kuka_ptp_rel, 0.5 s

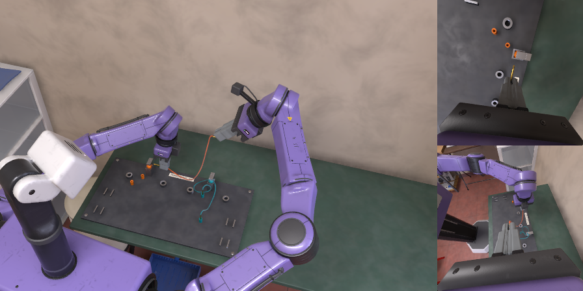R joints 122 43 72 72 120 103 -99, 551 -152 346, -9 69 -71, 99 13 -1, 2. L joints 77 9 110 61 20 129 98, 594 54 74, -2 9 -100, 99 12 -1, 2. Torso joints 640. Base. Camera -241 -426 1196, 65 23 -73, 37 -93 4

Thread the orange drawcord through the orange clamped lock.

R: PTP_REL {A1 0.10, A2 -1.60, A3 0.45, A4 -1.39, A5 0.17, A6 0.28, A7 0.53}
R: GRIP(0.0)
L: PTP_REL {A1 -1.23, A2 0.40, A3 0.22, A4 -0.70, A5 -0.03, A6 -1.71, A7 -0.12}
L: GRIP(0.0)
